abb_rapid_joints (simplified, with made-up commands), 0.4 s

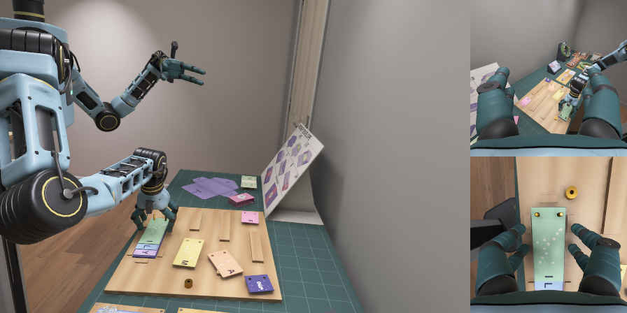R joints -2 46 -41 126 36 -72 78, 318 -125 37, 14 29 -95, 89 -45 0, 66, tips 19 -42 131, 19 41 131, -19 41 131, -19 -41 131. L joints 31 23 -2 114 -80 83 -121, 452 76 453, 10 -98 -16, -99 -11 8, 112, tips 19 66 131, 19 -66 131, -19 -66 131, -19 66 131. Torso joints 784. Base. Camera 152 -887 481, 45 84 -29, 89 -45 7
T_ROB_R: MoveAbsJ [-1.7,45.7,-40.6,125.9,35.5,-72.3,78.0], v10, fine, tool0;
T_ROB_R: g_MoveTo 66.3;
T_ROB_R: Set_thumb [18.6,-41.5,131.2];
T_ROB_R: Set_index [18.6,41.0,131.0];
T_ROB_R: Set_middle [-18.6,41.0,131.1];
T_ROB_R: Set_ring [-18.6,-40.7,131.2];
T_ROB_L: MoveAbsJ [30.6,22.9,-2.3,114.0,-79.9,83.1,-121.4], v10, fine, tool0;
T_ROB_L: g_MoveTo 111.7;
T_ROB_L: Set_thumb [18.6,66.1,131.0];
T_ROB_L: Set_index [18.6,-66.2,131.0];
T_ROB_L: Set_middle [-18.6,-66.2,131.0];
T_ROB_L: Set_ring [-18.6,66.2,131.0];
Set_torso [783.6];
Set_base [0.0,0.0,0.0];

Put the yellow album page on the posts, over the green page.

T_ROB_R: MoveAbsJ [-2.1,52.0,-33.1,130.4,43.5,-74.3,79.4], v100, fine, tool0;
T_ROB_R: g_MoveTo 66.7;
T_ROB_R: Set_thumb [18.6,-41.2,131.2];
T_ROB_R: Set_index [18.6,41.4,131.0];
T_ROB_R: Set_middle [-18.6,41.6,131.1];
T_ROB_R: Set_ring [-18.6,-41.0,131.2];
Set_base [-0.1,0.1,0.0];
